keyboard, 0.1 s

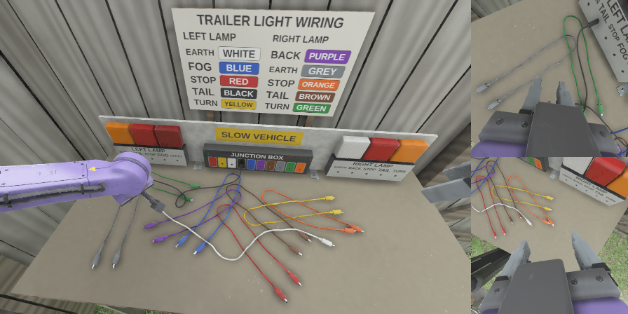R 408 329 240, -20 93 32, 85 0 53, 80. L -303 522 345, -36 87 34, 68 0 73, 31. Base. Head 0 46. Camera 633, 0 72 69, 100 0 0

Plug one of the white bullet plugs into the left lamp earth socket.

B 0 0 -1.7
